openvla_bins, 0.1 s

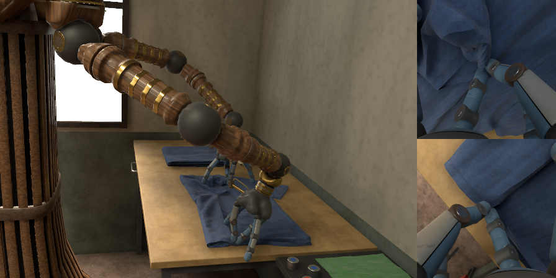R 94 331 1312, -46 87 14, 86 40 33, 0, tips 0 -5 179, 116 0 177, -2 10 184, -116 0 177. L 93 191 1797, -7 96 26, -23 -27 93, 0, tips 0 11 182, 115 0 177, 0 -7 183, -116 0 177. Base. Camera 1484, 7 -96 -26

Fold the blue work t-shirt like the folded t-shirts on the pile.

130 127 128 128 128 128 0 128 128 128 128 128 128 128 128 128 128 128 128 129 128 129 128 128 128 0 128 128 128 128 128 128 128 128 128 128 128 128 128 128 128
